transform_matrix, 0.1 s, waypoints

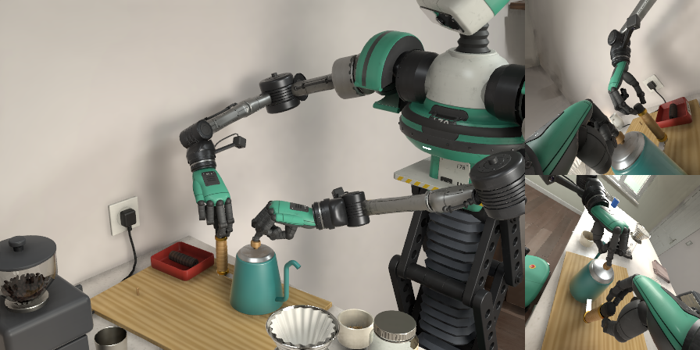R 456 -333 164, 0 -1 -100, 35 94 -1, 29, tips 15 25 124, 24 69 126, 6 69 126, -10 41 66, -21 39 59. L 440 -220 172, 44 -48 -76, -51 56 -65, 0, tips 21 -44 80, 17 -51 125, 6 -44 75, -10 -40 66, -22 -39 60. Base. Camera 1292 697 811, -64 -68 -37, -72 69 -1
right matrix: -0.935 0.353 -0.001 0.456 0.353 0.935 -0.010 -0.333 -0.003 -0.010 -1.000 0.164; gripper: 0.029; thumb: 0.015 0.025 0.124; index: 0.024 0.069 0.126; middle: 0.006 0.069 0.126; ring: -0.010 0.041 0.066; little: -0.021 0.039 0.059
left matrix: -0.737 -0.512 0.441 0.440 -0.676 0.563 -0.476 -0.220 -0.004 -0.649 -0.761 0.172; gripper: 0.000; thumb: 0.021 -0.044 0.080; index: 0.017 -0.051 0.125; middle: 0.006 -0.044 0.075; ring: -0.010 -0.040 0.066; little: -0.022 -0.039 0.060
base: 0.000 0.000 0.000

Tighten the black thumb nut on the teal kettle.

right matrix: -0.935 -0.355 -0.008 0.457 -0.355 0.935 -0.011 -0.332 0.011 -0.008 -1.000 0.163; gripper: 0.028; thumb: 0.015 0.025 0.125; ring: -0.010 0.040 0.064; little: -0.021 0.039 0.060
left matrix: -0.735 -0.519 0.436 0.441 -0.678 0.562 -0.475 -0.219 0.001 -0.645 -0.765 0.165; thumb: 0.021 -0.045 0.080; index: 0.018 -0.047 0.123; middle: 0.006 -0.043 0.075; ring: -0.010 -0.040 0.067; little: -0.022 -0.039 0.059
